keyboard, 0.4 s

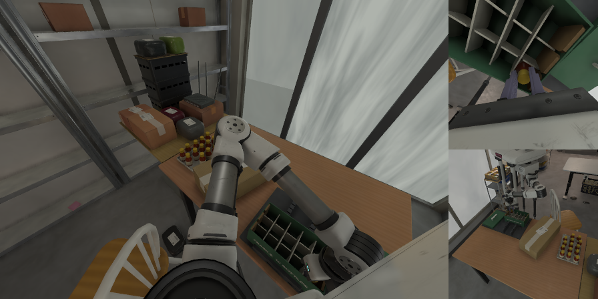R 265 572 88, 0 100 0, 100 0 5, 24. Base. Head -21 41. Camera 668, 0 66 75, 100 0 0

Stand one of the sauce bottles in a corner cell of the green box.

> f1 z15
